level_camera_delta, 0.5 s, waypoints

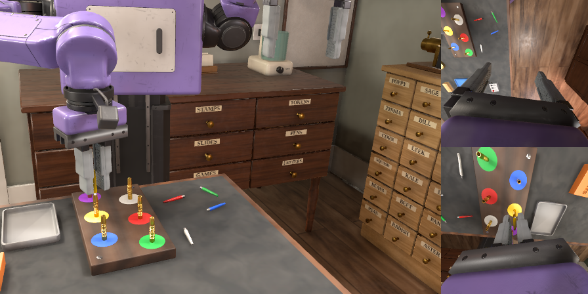R -181 300 604, 0 100 0, -75 0 -66, 16. L 128 88 661, 0 100 0, 97 0 22, 94. Camera 1179, 2 36 93, 100 -5 0

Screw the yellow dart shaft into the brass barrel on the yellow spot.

R500500501500442500484 L500500500
